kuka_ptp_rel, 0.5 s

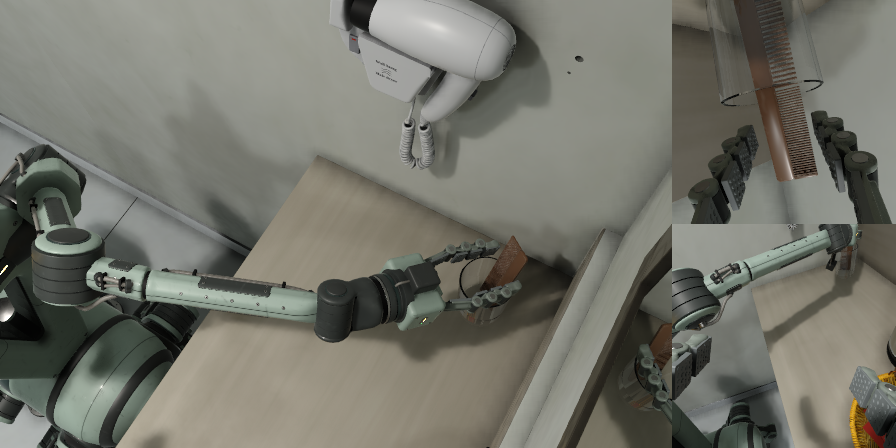R joints 97 47 -35 94 -55 89 14, 462 -117 288, 15 87 -47, 86 -35 -37, 116. L joints 129 -23 137 64 -14 32 -114, 800 393 142, 57 74 -36, -79 61 1, 52. Torso joints 150. Camera 863 12 1050, -29 33 -90, 85 51 -8

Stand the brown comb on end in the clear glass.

R: PTP_REL {A1 0.13, A2 -0.08, A3 -0.03, A4 -0.12, A5 -0.01, A6 0.06, A7 0.04}
L: PTP_REL {A1 0.43, A2 0.41, A3 0.98, A4 -0.06, A5 -1.58, A6 0.19, A7 0.85}
L: GRIP(75.7)
